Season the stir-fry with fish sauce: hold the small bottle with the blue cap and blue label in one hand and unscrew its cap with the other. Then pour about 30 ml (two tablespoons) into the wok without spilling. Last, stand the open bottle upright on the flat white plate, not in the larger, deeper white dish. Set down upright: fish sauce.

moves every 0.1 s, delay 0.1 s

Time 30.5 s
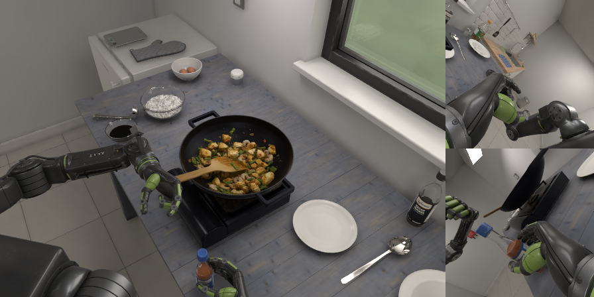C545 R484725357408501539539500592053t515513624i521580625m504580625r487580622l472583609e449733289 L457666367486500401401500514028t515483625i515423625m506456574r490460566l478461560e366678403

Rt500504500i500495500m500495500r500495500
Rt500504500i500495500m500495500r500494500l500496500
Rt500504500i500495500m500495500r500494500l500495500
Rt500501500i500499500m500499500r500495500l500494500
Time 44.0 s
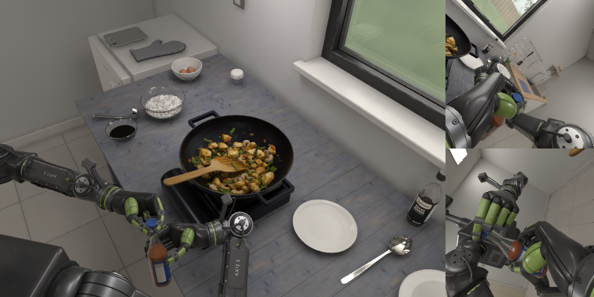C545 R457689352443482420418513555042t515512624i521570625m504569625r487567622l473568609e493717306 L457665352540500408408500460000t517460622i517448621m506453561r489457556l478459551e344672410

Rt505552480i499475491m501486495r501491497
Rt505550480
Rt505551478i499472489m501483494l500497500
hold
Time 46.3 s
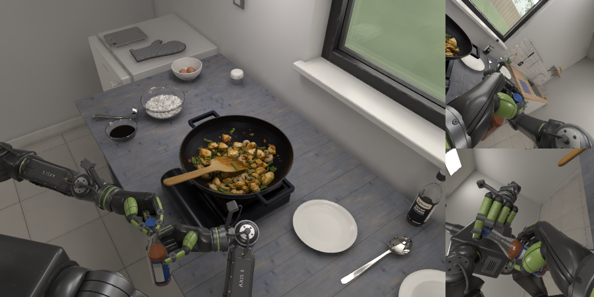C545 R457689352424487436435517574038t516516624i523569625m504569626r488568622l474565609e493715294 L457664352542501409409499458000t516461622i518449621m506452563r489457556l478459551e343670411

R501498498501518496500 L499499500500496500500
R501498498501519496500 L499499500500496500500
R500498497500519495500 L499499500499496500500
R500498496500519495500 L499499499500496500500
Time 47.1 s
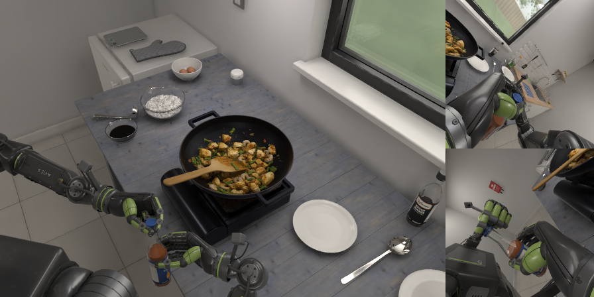C545 R458689352402499481481520596038t516516624i523569625m504569626r488568622l474564609e480716272 L458664353549501413413497451000t516461622i518449621m506453562r489457556l478459551e343661412

R499497496501518496500 L499499499500498500500
R499497497501517496500 L499499499500497500500i504527484
R499497497500517496500
R499498496500517496500 L499499499500498500500
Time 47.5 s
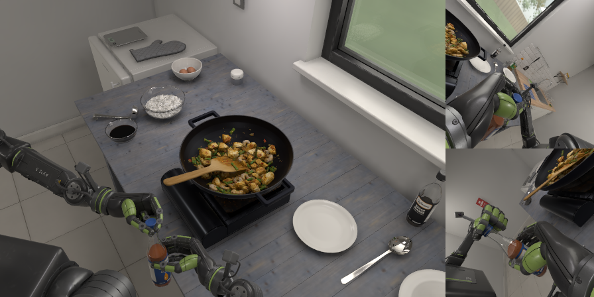C545 R458689352400505507508520598038t516516624i523569625m504569626r488568622l474564609e468716264 L458664353552501414415497448000t516461622i518449622m506453561r489457556l478459551e344658412

R499498497501515496500 L499499499500498500500
R498498498501511497500 L498499499500498500500
R498498499500506499500
hold
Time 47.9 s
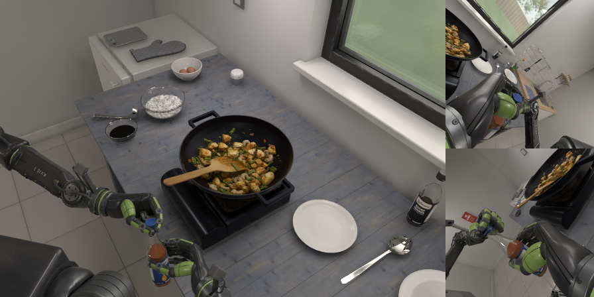C545 R458689351404510527528518594038t516516624i523569625m504569626r488568622l474564609e459716260 L458664353554502416416497446000t516461622i518449622m506453561r489457556l478459551e344655412

Lt504457471i505527484
hold
Rt504550479i497472490 Lt501465481i503521489
Rt504548481i497473490m500484494 Lt499487495i501508497m500500501
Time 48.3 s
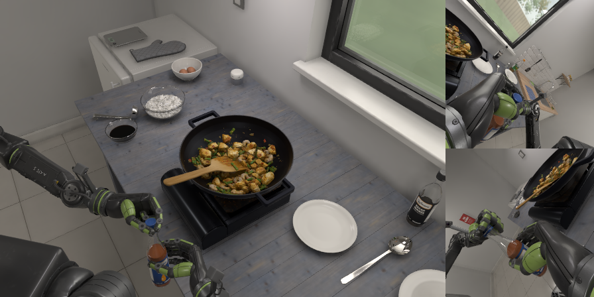C545 R458689351404510527529519594038t516516624i522569625m504569626r488568622l474564609e459716260 L458664353554502416416497446000t517461622i518449622m506453561r489457556l478459551e344655412

Rt504546482i499475491m500485494 Lt499501500i500499500
Rt504545483i502476492 Lt499503500i500498500
Rt504544484i501477492 Lt499504500i500497500
Rt503543485m501486495r501492497 L499499500t498519501i499481502m500502505r500500503l500500503
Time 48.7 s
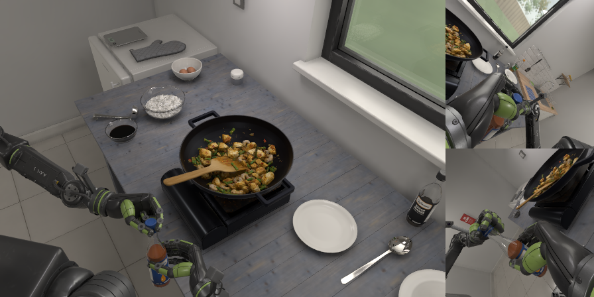C545 R458689351404510527529518594038t516516624i520569625m503568625r487568622l474564609e459717260 L458664353554501416416497446001t517465623i517445623m506453562r489457556l478459551e344655412

Lt498521501i498475502m500503509r500501503l500501503
Ri500478493 Lt499514501i498484502m500503511r500502507l501502506
Rt503542486m501487495r501493498l499499500 Lt500504501m500501507r500501504l501501503
Ri501478493 Lm500500508r500500504l500500503
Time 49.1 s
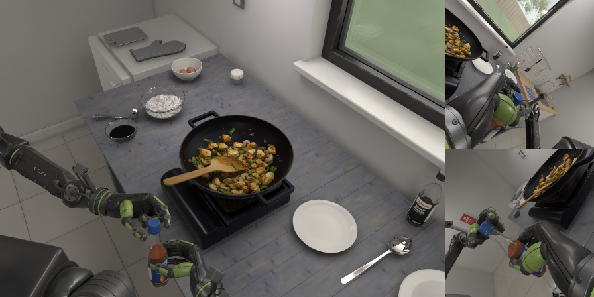C545 R458689351404510527529518594038t515516624i519569625m503568626r488568622l474563609e459717260 L458664353554501416416497446029t515483624i515423625m506457571r490459561l478460556e344655412

Lm500499508r500500502l500500502
L498499500r500500502
L497499501m500499504r500500502
L497499502m500500503l501500501
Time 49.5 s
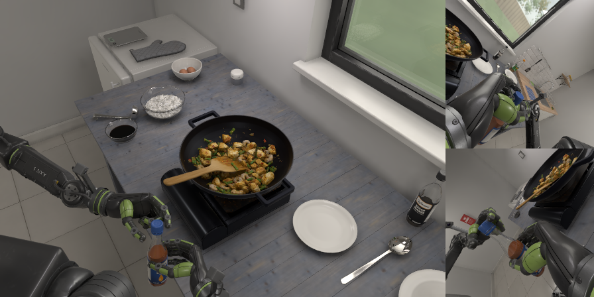C545 R458689351404510527529519594038t516516624i520569625m504569626r488568622l473563609e459717260 L458664353554502416416497446028t515483625i515423625m506456579r490459564l478460558e343655412

L497499503
L497499504r500501501
L497498504501501500500m500499500l500501501
R499499501501496501500 L497497503505503503500
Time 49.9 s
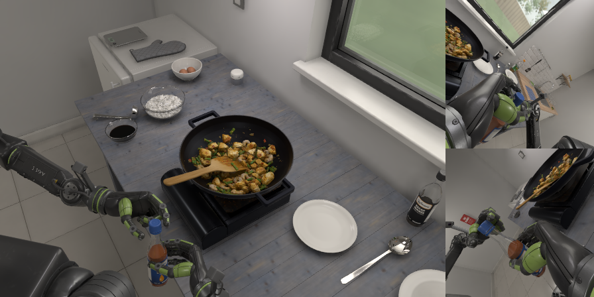C545 R458689351404510527529519594038t516516624i520569625m504569626r488568622l473563609e459717260 L457664355553502416416497446028t515483625i515423625m506457581r490460566l479461559e342656412

R499500502501492502500 L499496502511505506500m500500497
R500500503501489502500 L500494501516508509500m500501496
R500500504502486502500 L501493501520510511500m500501498
R499500505502485503500e527500516 L501492501523511511500m500501498
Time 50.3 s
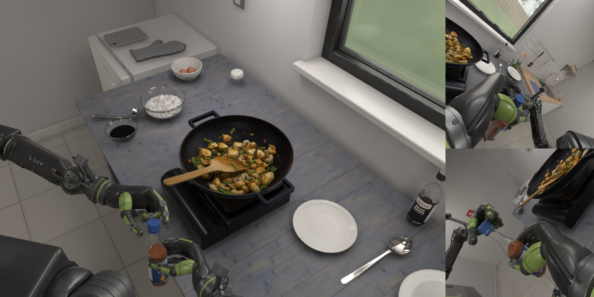C545 R458689352401506512513517598038t516516624i520569625m504568626r488568622l473563609e467718265 L456663355542527413411497455027t515483625i515424625m506457577r490460566l478461560e343640410

R498500505502485503500e526499516 L500492501524511510500m500500498
R498499504502485503500 L499493500524511508500
R498499504502485503500 L499493499524511507500m500499498
R497499504502485502500 L500493498524511507500
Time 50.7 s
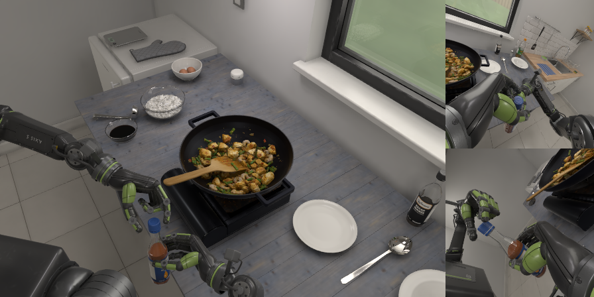C545 R458689353400501492492515599038t516516624i520569625m504568626r488568622l473563609e477718273 L456663356525557422405498468027t515483625i515424625m506457575r490460566l478461560e348625405

R497499504503484502500 L501492498525511506500
R498500504503484502500 L500493498525510505500e516470478
R498500504502485502500 L499493498525510504500e515471477
R497499504502485502500 L499494497525511503500e514480481
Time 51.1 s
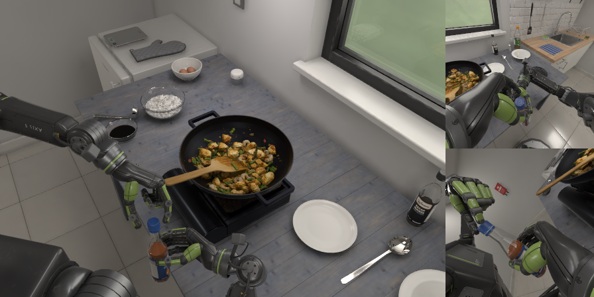C545 R458690355406498466466510593038t516516624i520569625m504568626r488568622l473563609e485717283 L456661357506586450401498484028t515483625i515424625m506456574r490460566l478461560e354612396

R496498504503485501500 L499495496525511502500e515488485
R496498504503485501500 L499496496525510501500e513490486
R496499504502485501500t501541486 L499496496525510500500
R496499504502485501500 L498498496521510499500
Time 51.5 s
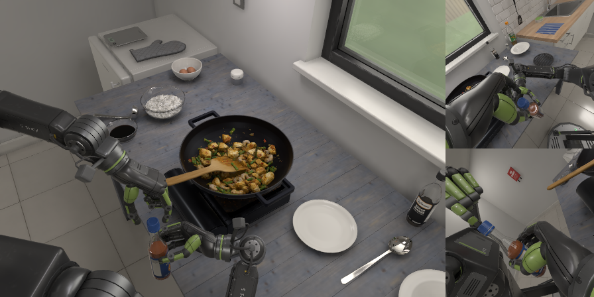C545 R457690356415497447447506585038t516516624i520569625m504568626r488568622l473563609e491717295 L456660357499598480400499498028t515483625i515424625m506456574r490460566l478461560e359606389

R496498504503485501500 L498499496515510499500
R496498504503485501500 L498499497508510499500
R496498504503485501500e506497527 L499499499503510499500
R496498503502487501500 L499499500500509499500
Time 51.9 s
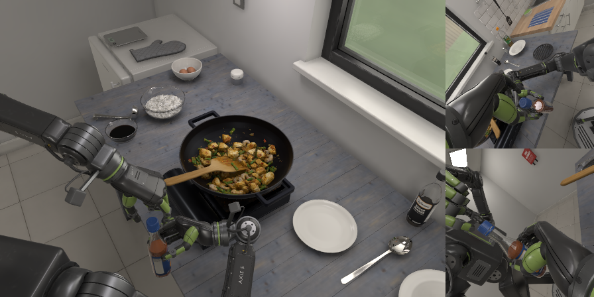C545 R457690357430498429429501570038t516516624i520569625m504568626r488568622l473563609e493717307 L456660356499600500401499513028t515483625i515424625m506456574r490460566l478461560e361606388

R497499502501490500500 L498499499500507499500
R498499500501495500500 L498499498
L498499498500501500500
hold
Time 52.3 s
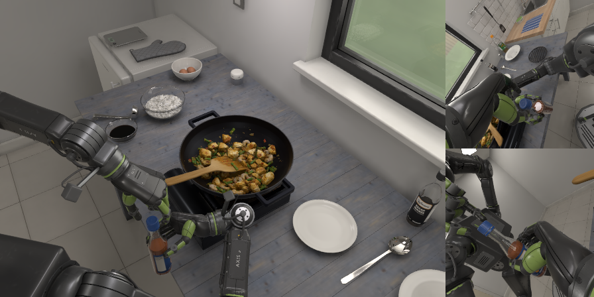C545 R457690358439499421421499561038t516516624i520569625m504568626r488568622l473563609e493717311 L456660357500600500402500521028t515483625i515424625m506456574r490460566l478461560e361608390

hold
R498498501502500500500 L498504501t500494500i500505500
R497498503503500501500 L498508502
R497498503504500501500 L498510503t500495500i500505500
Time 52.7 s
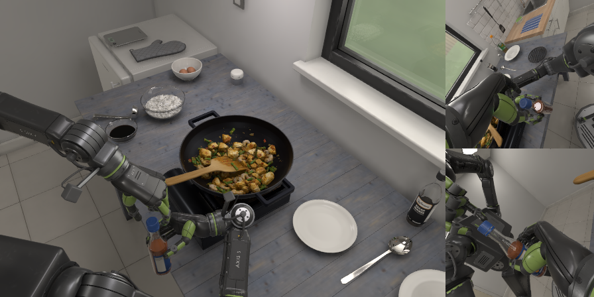C545 R457690358439500421421498561038t516516624i520569625m504568626r488568622l473563609e493717313 L456661357500600500402500521024t515480625i515426625m506456574r490460566l478461560e361609391

R497498502504500501500 L499508502t500495500i500505500
R498498501 L499504500500499500500t500495500i500505500
Lt500495500i500505500
Lt500495500i500505500
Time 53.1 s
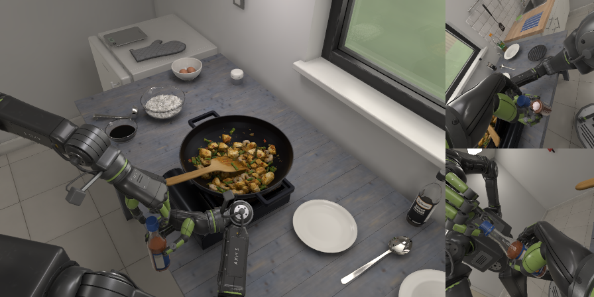C545 R456690359439503421421494561038t515516624i520569625m504568626r488568622l473563609e492717314 L456665358499600500402500520014t515473625i515433625m506456574r490460566l478461560e361610391

L498499499t500499500i500505500
Lt500492498i500507498l501500499
Lt502477492i503521492m500500497r500500497l501499498
Lt504464485i506532485l501500497
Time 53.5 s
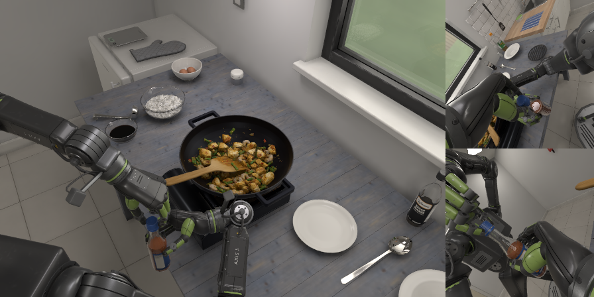C545 R456690359439503421421494561038t515516624i520569625m504568626r488568622l473563609e492717314 L456665358499600500402500520012t515472625i515435625m506456574r490460566l479461559e361610391

R499499499500501500500 Lt505462482i507535482m500500497r500500497l501500497
R500499498500505500500 L499499499500497499500t505462482i507536482m500500497r500500497l501500497
R500499498500509500500 L499499499500494499500m500500497r500500497e500496497
R500498498500514500500 L498498499500491500500m500500497r500500497l500500498e501496496
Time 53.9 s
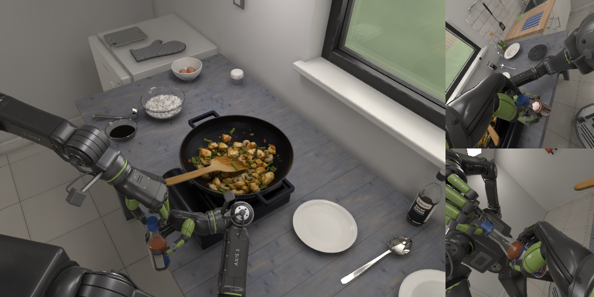C545 R456690359435502424424494565038t515516624i520569625m504568626r488568622l473563609e492718310 L456665358500600500401500517009t515470624i516435625m506456570r490460562l479461556e361609390

R501498497500517500500 L498498499500489500500m500500497r500499497l500500498
R502499497500518500500 L499498499500488500500
R501499497500518500500 L498498499501488500500m500500497r500499498l500499498
R500499497500518500500 L498499499501488500500
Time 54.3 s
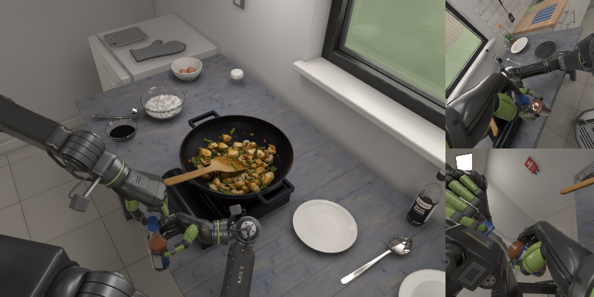C545 R457690359418502443443494582038t516516624i520569625m504568626r488568622l473563609e489719298 L456665358500600499400500501009t515470624i516435625m506456566r490460559l479461553e361604386

R500498497500518500500 L498499499500488500500m500500497r500499498e503492491
R501498496500519500500 L498498499500488500500e504497495
R501499497500519500500 L498499500500488500500m500499498r500499499l500499499
R500499496500518500500 L499499499500488500500
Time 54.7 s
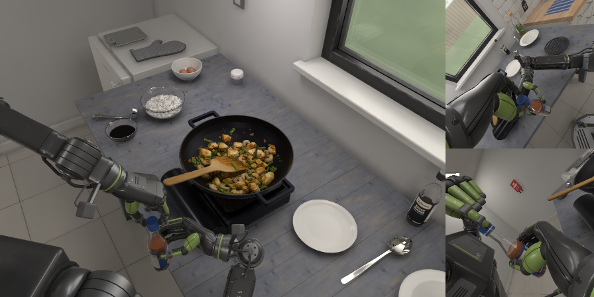C545 R457690359405503468468494594038t516516624i520569625m504568626r488568622l473563609e482721286 L456664358500600500401500483009t515470624i516435625m507456563r490459557l478460552e361601382

R500498496500518500500 L499498499500487500500
R500498496500518500500 L498498499501487500500r499499499l500499499e505495490
R499499496500518500500m501486495r500494498e473501475 L498499500501488500500e506499496
R499499497500518500500e471501476 L499499500500488500500
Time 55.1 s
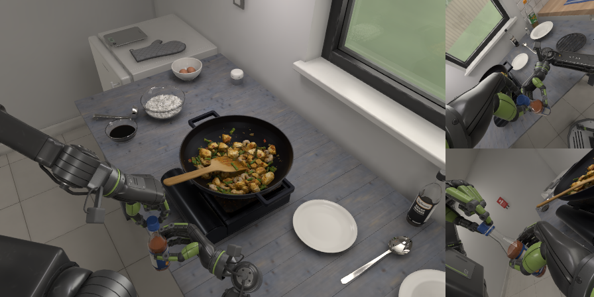C545 R457690359400503495495495600038t516516624i520569625m504568626r488568622l473563609e471722275 L456664358500600500406500465010t515470624i516435625m507455562r490458556l478458551e363598378

R499498497501518500500 L499499500500488500500
R499498497501518500500 L498499500500488500500
R498498496500518500500 L498498500500488499500
R498498497500515500500 L499499500500490500500
